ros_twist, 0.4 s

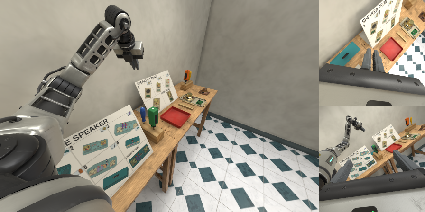R 262 -243 404, 42 91 -7, 87 -42 -25, 110. L 498 458 425, 50 27 -82, 48 -88 0, 7. Base. Head 34 34. Camera 111 49 560, 68 47 -56, 57 -83 0

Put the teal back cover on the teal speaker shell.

right_twist: {linear: {x: 0.000, y: 0.000, z: 0.000}, angular: {x: 0.00, y: 0.00, z: 0.00}}
right_gripper: {position: 0.110}
left_twist: {linear: {x: -0.003, y: 0.003, z: 0.000}, angular: {x: 0.00, y: 0.00, z: 0.00}}
left_gripper: {position: 0.008}
cmd_vel: {linear: {x: 0.000, y: -0.001}, angular: {z: 0.446}}
head: {pan: 0.00, tilt: 0.00}
